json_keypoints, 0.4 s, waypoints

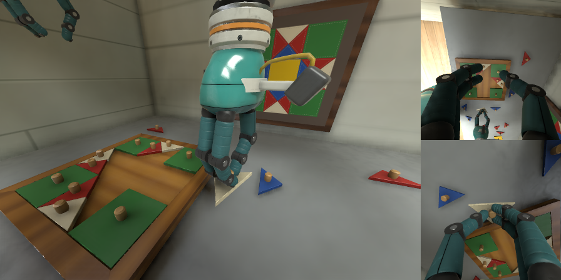R 349 90 85, -1 -1 -100, -95 32 1, 4, tips 0 -12 146, 12 9 147, -12 9 147. L 375 528 303, 0 1 -100, 100 2 0, 29, tips 0 24 146, 12 -22 147, -12 -22 147. Base. Camera 184 41 208, 82 40 -41, 44 -90 0
{"right": {"points": [349.5, 90.5, 204.5, 359.9, 86.0, 84.4, 337.3, 93.5, 84.6], "thumb": [0.0, -12.0, 146.0], "index": [11.5, 9.0, 147.2], "middle": [-11.5, 8.8, 147.1]}, "left": {"points": [374.7, 527.4, 422.8, 399.3, 528.9, 302.8, 350.4, 528.1, 302.7], "thumb": [0.0, 23.7, 145.9], "index": [11.5, -22.2, 146.7], "middle": [-11.5, -22.5, 146.8]}, "base": [0.0, 0.0, 0.000]}

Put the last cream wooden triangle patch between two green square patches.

{"right": {"points": [345.9, 174.5, 194.4, 355.9, 174.4, 74.4, 335.9, 174.8, 74.4], "thumb": [0.0, -7.9, 144.6], "index": [11.5, 5.4, 146.0], "middle": [-11.5, 5.3, 145.9]}, "left": {"points": [374.6, 527.5, 422.6, 399.3, 528.9, 302.7, 350.4, 528.0, 302.6], "thumb": [0.0, 23.8, 145.9], "index": [11.5, -22.1, 146.6], "middle": [-11.5, -22.6, 147.0]}, "base": [-0.2, -0.2, 0.000]}
